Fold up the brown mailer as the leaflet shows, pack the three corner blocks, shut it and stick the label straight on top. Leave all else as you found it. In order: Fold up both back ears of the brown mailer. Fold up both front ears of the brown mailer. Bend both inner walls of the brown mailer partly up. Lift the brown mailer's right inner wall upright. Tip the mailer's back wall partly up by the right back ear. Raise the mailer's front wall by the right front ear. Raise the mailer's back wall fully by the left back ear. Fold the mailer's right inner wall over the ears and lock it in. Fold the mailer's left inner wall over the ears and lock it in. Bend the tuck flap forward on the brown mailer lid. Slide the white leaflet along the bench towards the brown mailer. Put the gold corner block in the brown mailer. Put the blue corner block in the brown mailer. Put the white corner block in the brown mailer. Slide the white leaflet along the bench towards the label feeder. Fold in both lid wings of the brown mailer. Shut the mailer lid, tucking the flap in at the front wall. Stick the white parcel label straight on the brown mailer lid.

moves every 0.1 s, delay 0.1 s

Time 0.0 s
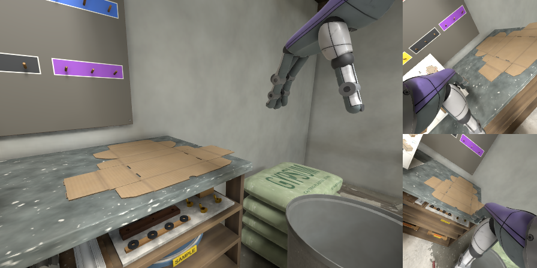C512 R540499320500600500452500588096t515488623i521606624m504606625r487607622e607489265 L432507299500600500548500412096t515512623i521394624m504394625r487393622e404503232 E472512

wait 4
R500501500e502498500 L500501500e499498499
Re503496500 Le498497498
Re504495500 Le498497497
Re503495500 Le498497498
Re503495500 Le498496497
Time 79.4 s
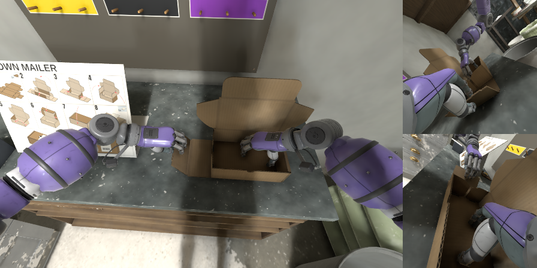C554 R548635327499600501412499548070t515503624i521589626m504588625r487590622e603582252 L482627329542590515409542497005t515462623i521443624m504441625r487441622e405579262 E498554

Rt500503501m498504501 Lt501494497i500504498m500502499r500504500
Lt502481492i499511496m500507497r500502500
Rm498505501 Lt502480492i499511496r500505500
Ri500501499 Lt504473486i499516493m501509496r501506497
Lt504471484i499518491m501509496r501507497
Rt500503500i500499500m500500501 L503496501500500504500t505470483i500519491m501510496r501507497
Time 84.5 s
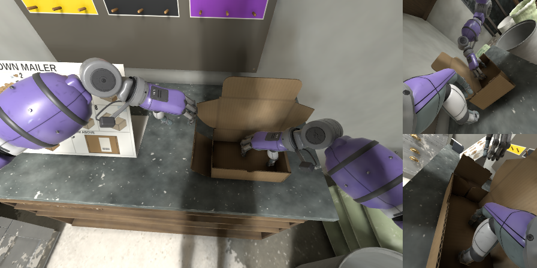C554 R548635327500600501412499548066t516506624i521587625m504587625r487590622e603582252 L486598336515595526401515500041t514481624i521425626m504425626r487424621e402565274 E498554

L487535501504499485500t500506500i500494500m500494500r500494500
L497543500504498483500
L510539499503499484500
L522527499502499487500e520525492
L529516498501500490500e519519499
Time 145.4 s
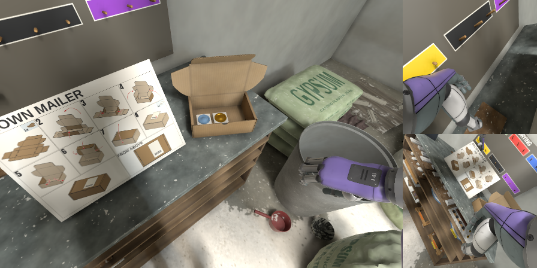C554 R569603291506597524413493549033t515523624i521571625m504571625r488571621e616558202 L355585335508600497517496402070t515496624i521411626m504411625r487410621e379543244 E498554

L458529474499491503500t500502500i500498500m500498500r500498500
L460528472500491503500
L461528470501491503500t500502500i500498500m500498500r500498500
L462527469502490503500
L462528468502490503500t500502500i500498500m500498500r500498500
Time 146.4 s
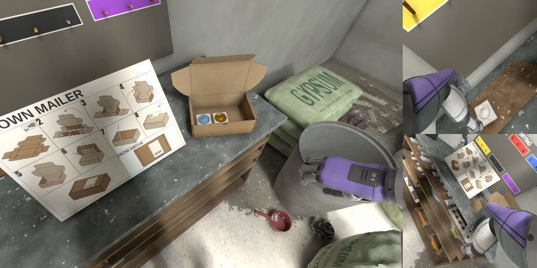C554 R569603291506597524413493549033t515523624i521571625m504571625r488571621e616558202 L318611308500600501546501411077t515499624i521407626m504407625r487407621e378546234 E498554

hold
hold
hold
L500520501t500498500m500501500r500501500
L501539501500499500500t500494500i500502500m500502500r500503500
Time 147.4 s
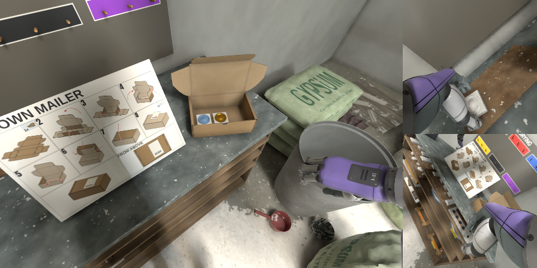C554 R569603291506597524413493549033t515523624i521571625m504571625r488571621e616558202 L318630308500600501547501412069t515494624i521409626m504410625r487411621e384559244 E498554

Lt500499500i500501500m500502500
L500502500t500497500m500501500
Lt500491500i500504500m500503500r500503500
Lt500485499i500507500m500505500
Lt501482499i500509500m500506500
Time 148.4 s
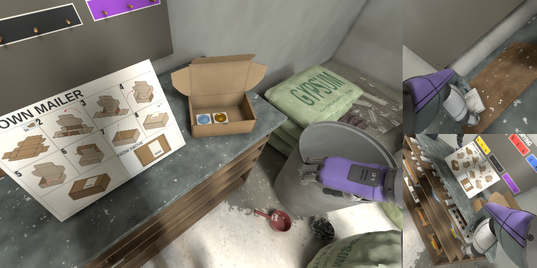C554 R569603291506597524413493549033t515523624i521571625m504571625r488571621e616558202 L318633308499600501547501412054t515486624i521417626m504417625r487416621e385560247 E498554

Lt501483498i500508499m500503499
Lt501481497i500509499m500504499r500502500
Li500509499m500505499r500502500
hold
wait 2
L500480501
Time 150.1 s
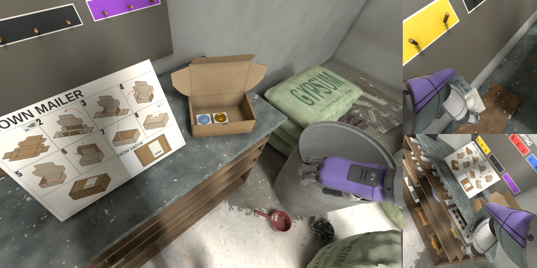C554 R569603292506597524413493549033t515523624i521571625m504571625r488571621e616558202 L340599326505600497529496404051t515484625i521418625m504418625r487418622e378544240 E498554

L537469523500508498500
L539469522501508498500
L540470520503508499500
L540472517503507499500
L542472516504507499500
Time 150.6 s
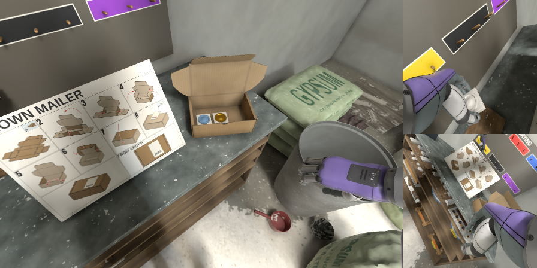C554 R569603292506597524413493549033t515523624i521571625m504571625r488571621e616558202 L361581339507600498513497401051t515484625i521418625m504418625r487418622e379543245 E498554

L542473516504507500500
L543473516504507500500
L543473516504507499500
L542474515504507499500
L543473516504507500500
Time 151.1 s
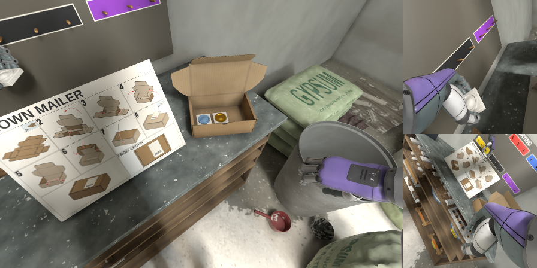C554 R569603292506597524413493549033t515523624i521571625m504571625r488571621e616558202 L384566347508600504501504400051t516484625i521418625m504418625r487418622e381545251 E498554

L542473516504507500500
L544472516504507500500
L542473515504507500500
L543474515504507499500
L540475515504507499500
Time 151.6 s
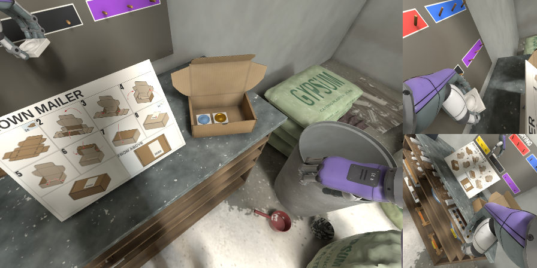C554 R569603292506597524413493549033t515523624i521571625m504571625r488571621e616558202 L406552356508599510489511401051t515484625i521418625m504418625r487418622e386546263 E498554

L526484510
L510493504t499482497i500510499m500504500r501503500
hold
hold
hold
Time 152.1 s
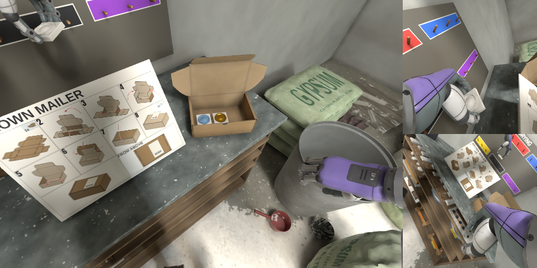C554 R569603292506597524413493549033t515523624i521571625m504571625r488571621e616558202 L415547359509599512484514402051t515484624i521418625m504417625r488418622e391545271 E498554

B500499500
B502496502
B506491504
B510485508
Lt501482496 B514479511
B517473513
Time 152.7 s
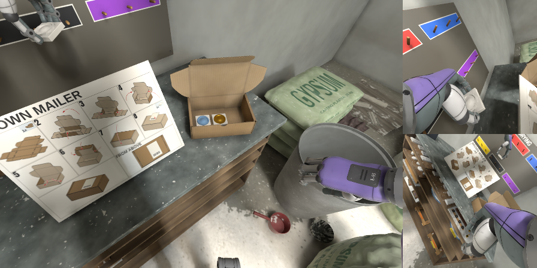C554 R569603292506597524413493549033t515523624i521571625m504571625r488571621e616558203 L415547359510599512484514402051t514484624i521418625m504417625r488418622e391545271 E498554

B520468515
B522466517
L501500501500500501500 B524465518
B524464518
B523465517
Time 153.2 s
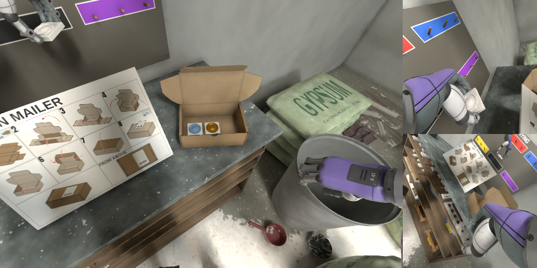C554 R569603292506597524413493549033t515523624i521571625m504571625r488571621e617558204 L415547359510599512484514402051t515484624i521418625m504417625r488418622e392545272 E498554

B521467516
B519471515
Lt502482497 B517474513
B513479510
L499500499 B509485507
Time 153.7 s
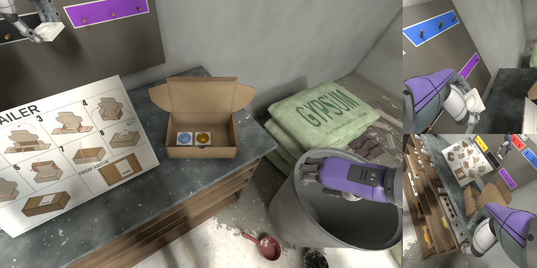C554 R569603292506597524413493549033t515523624i521571625m504571625r488571621e616558202 L415547359509599512484514402051t515484624i521418625m504417625r488418622e390545271 E498554

B505492504
hold
hold
hold
hold
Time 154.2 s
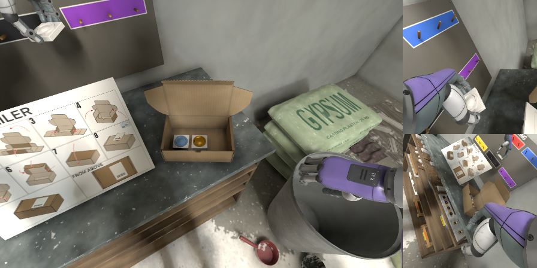C554 R569603292506597524413493549033t515523624i521571625m504571625r488571621e616558202 L415547359509599512484514402051t516484624i521418625m504417625r488418622e391545271 E498554

hold
L519504489
L537508478
L546509473500501500500
L546508474
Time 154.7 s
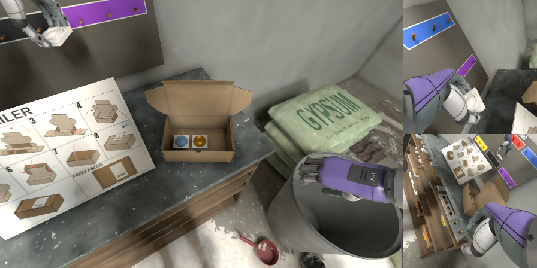C554 R569603292506597524413493549033t515523624i521571625m504571625r488571621e616558202 L422549355509599513484514402051t516484624i521418625m504417625r488418622e390547269 E498554

L546510474
L546510473
L547510472t500482497m501505499r500503499
L547509473500501500500
L546509474
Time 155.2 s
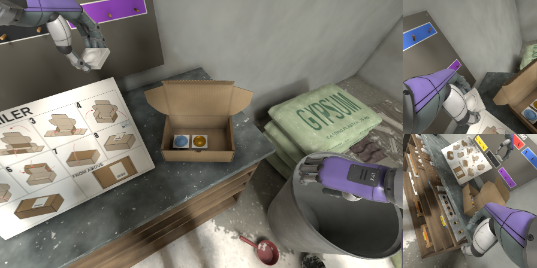C554 R569603292506597524413493549033t515523624i521571625m504571625r488571621e616558202 L446553341509599513483514402051t516484624i521418625m504418625r488418622e392552269 E498554

L545509475499501499500
L545509475499501499500
L545511475
L547515478e530509524
L546520484499499501500e528502525
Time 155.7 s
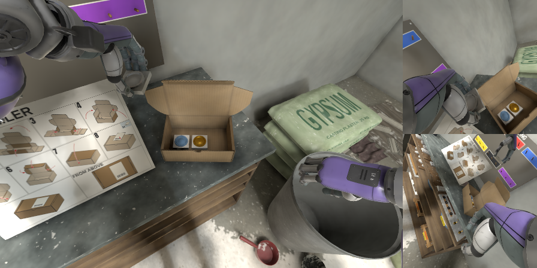C554 R569603292506597524413493549033t515523624i521571625m504571625r488571621e616558202 L470559328509599512482514403051t516484624i521418625m505418625r488418621e402557279 E498554

L544526492498498501500e531504523
L541531499497497501500e535512518
L538536506497496502500e536518513
L535539511497496502500e534518508
L534542513497496502500e532518506
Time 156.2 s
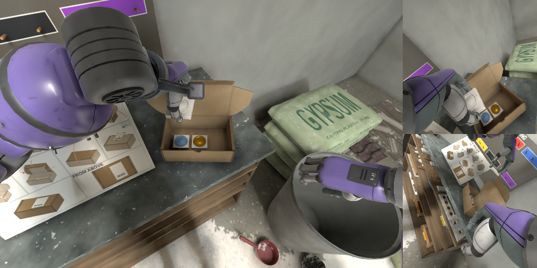C554 R569603292506597524413493549033t515523624i521571625m504571625r488571621e616558202 L492573325507599509486510401051t516484624i521418625m505418625r488418621e419562290 E498554

L532541514497495502500e532516504
L532541514497495502500e533515503
L532541515497495502500e533513501
L531542516498495502500e533512500
L528542519498495501500e530511499
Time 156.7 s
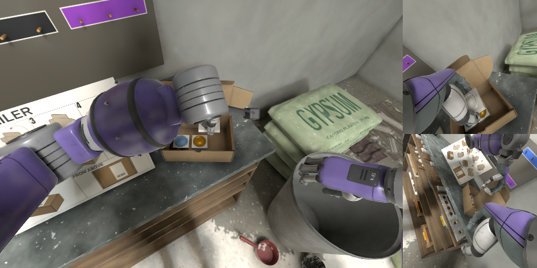C554 R569603292506597524413493549033t515523624i521571625m504571625r488571621e616558202 L509594331502600503494503400051t516484624i521418625m505418625r488418621e436570292 E498554

L519543525498497501500e522509498
L509539529e514506498
L502524520
hold
hold
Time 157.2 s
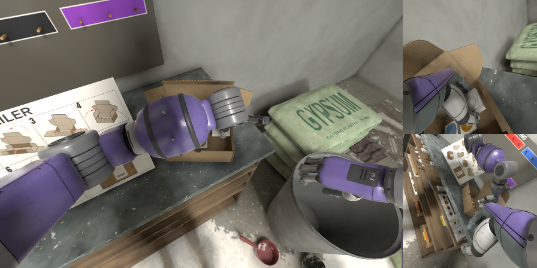C554 R569603292506597524413493549033t515523624i521571625m504571625r488571621e616558202 L518614342499600501499501400051t516484624i521418625m505418625r488418621e447574292 E498554

hold
hold
hold
L500500501t499482497e504509494
Le509518487
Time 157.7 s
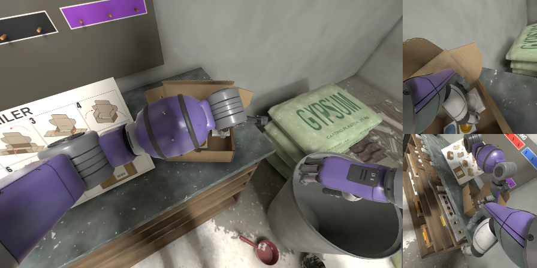C554 R569603292506597524413493549033t515523624i521571625m504571625r488571621e616558202 L518614343500600501499501400051t516484624i521418625m505418625r488418621e446574291 E498554

Le512522483
L500500500501499500500e512519483
Le508512489
hold
hold
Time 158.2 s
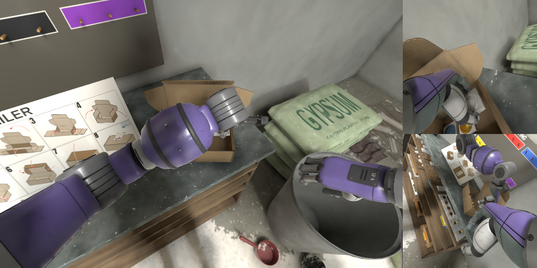C554 R569603292506597524413493549033t515523624i521571625m504571625r488571621e616558202 L518614343500600502500502400051t515484624i521418625m505418625r488418621e451582285 E498554

hold
L498519500
L496538499
L497545499
L499538500
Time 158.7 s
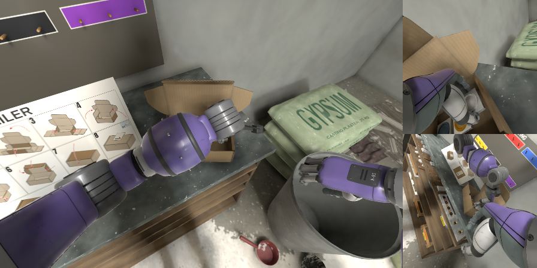C554 R569603292506597524413493549033t515523624i521571625m504571625r488571621e616558202 L517624343500600501500501400051t515484624i521418625m505418625r488418621e451585282 E498554

L500528500
L500520499
L500510499
hold
hold
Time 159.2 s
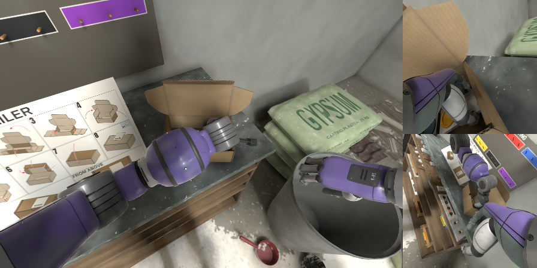C554 R569603292506597524413493549033t515523624i521571625m504571625r488571621e616558202 L517634343500600502500502400051t515484624i521418625m505418625r488418621e451588278 E498554

Lt501485498i500508500m499504500r500502500
L500501500t501487499i500507500m499503500
Lt500494500i500503500m500502500r500501500
L500500500t499500500i500501500m501500500r500501500
Lt500501500i500499500m501499500r500499500
Lt500501500i500498500m500498500r500498500
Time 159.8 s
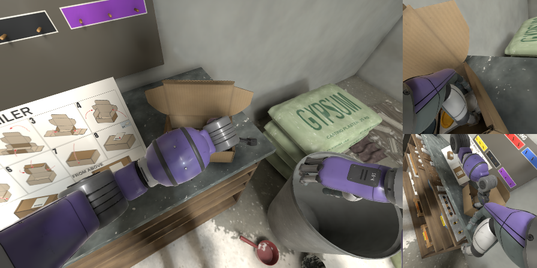C554 R569603292506597524413493549033t515523624i521571625m504571625r488571621e616558202 L517634343500600501500501400053t515485624i521417626m504417625r488418621e451588278 E498554

L500499500t500502500i500497500m500497500r500497500
Lt500503500i500497500m500497500r500497500
Li500498500m500498500r500498500
Lt500504500i500501500m500501500r500501500
Lt500505500i500499500m500499500r500498500
hold
Lt500503500
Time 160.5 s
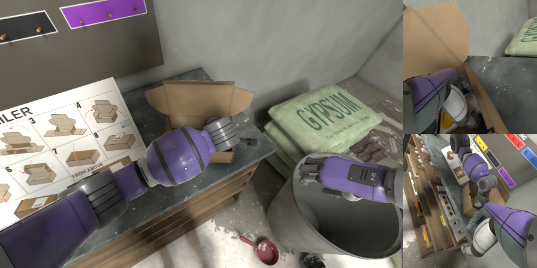C554 R569603292506597524413493549033t515523624i521571625m504571625r488571621e616558202 L517634343500600502500502400061t515491624i521414626m505414625r488415621e451588278 E498554

hold
L500489498
L500472495e494493507
L500458493
L499455492
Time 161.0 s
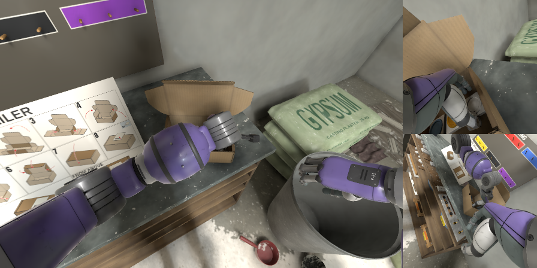C554 R569603292506597524413493549033t515523624i521571625m504571625r488571621e616558202 L517627342500600502500502400065t515493624i521413626m505413625r487412621e450587279 E498554

L498455492499501500500
L495453491499502498500
L488453489498504496500t500498500m499501500r500501500e485491508
L478454486497506492500t501493500i500503500m500502500e473492504
L471457484497508490500t500499500i500499500m499500500r500502500
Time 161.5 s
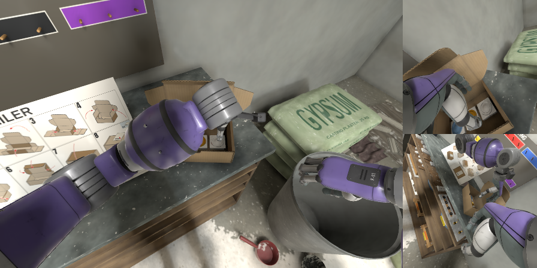C554 R569603292506597524413493549033t515523624i521571625m504571625r488571621e616558202 L514602336505600500496501400064t515493624i521413626m504413625r487413621e447583284 E498554

L468458484497509489500t500494500i500503500m500502500r500502500
L467457483496510488500t500501500i500501500m500502500r500502500
L467457483496510488500t500497500m500501500r500502500
L465458484496509488500t500492500i500504500m500503500r500503500
L463460487497508488500t500499500i500500499m500501500
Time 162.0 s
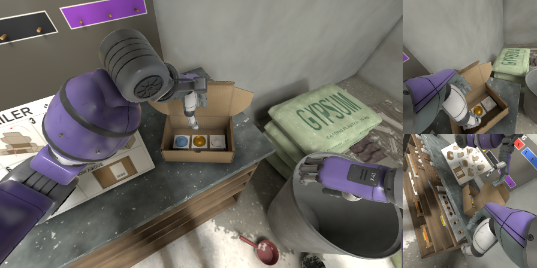C554 R569603292506597524413493549033t515523624i521571625m504571625r488571621e616558202 L498580327525597493479498402057t515488624i521415626m504415625r488415621e429580281 E498554

L460464492498504489500t500496500i500503500m500503500r500503500
L455468497499500490500t500503500i500502500m500503500
L451474503500496492500t500501500i500501500m500501500r500503500
L449480509501492494500t500496500i500503500m500501500r500502500
L449487514502489496500t500499500m500503500r500502500
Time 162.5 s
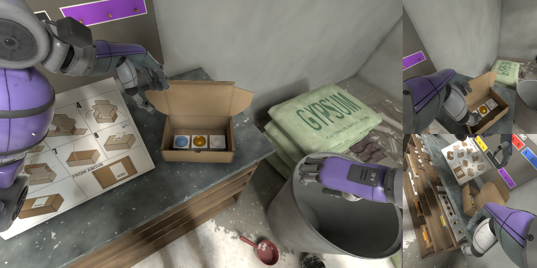C554 R569603292506597524413493549033t515523624i521571625m504571625r488571621e616558202 L476563325541591492477502403052t515486625i521419625m504419626r488419621e413576274 E498554

L448490518502486497500t500497500m500502500
L449493519503485498500t500492499i500505500m500504499r500502500
L449494519503484498500t500499500i500501500m500501500
L448494518502484499500t500495499i500504499m500503499r500503500
L448494515501484499500t500503500i500501500m500502500
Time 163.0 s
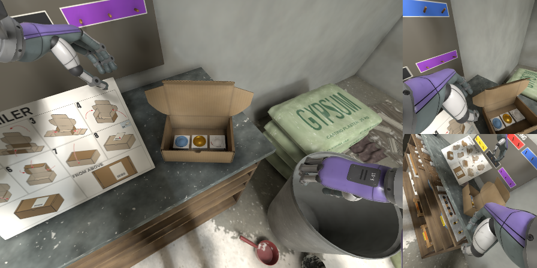C554 R569603292506597524413493549033t515523624i521571625m504571625r488571621e616558202 L449558334546589507503507400042t515479624i521423625m504422625r488422621e401573264 E498554

L446494511499484500500t500501500i500500501m500500501r500503500
L447496506497485501500t500497500i500502500m500501500
L445497501494484502500t500499500i500502500m500502500
L447499494491485502500t500498500i500503500r500502500
L446499490489486503500t500494499i500505499m500503499r500503500
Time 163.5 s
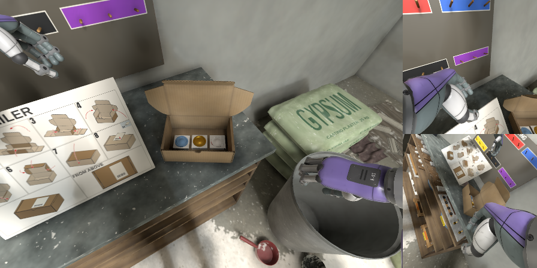C554 R569603292506597524413493549033t515523624i521571625m504571625r488571621e616558202 L421556338542590515531501405038t515478624i521426625m504424625r488425621e394568258 E498554

L447500487488486503500t500500501i500502500m500503500e479474484
L455510483489488503500t500497500i500502500m500501500r500503500e482480477
L468525478492492502500t500502501m500501501e491499471
L484528481496496501500t500498499i500501500
L493517489498498501500t500492498i500504499m500502499
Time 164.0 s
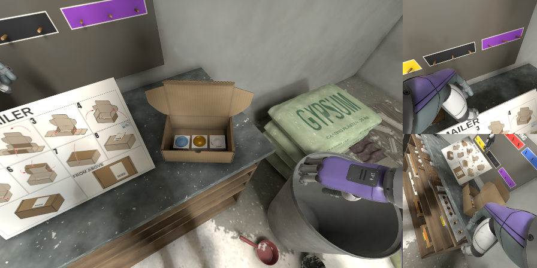C554 R569603292506597524413493549033t515523624i521571625m504571625r488571621e616558202 L398562329537593506549487414033t515476624i521429625m504427625r488429621e386560248 E498554

Lt500501500i500501500m500502500
L501500500m500502500
hold
L501504499t500501500m499500500r500501500
L503511496t500495499i500502499m500501499
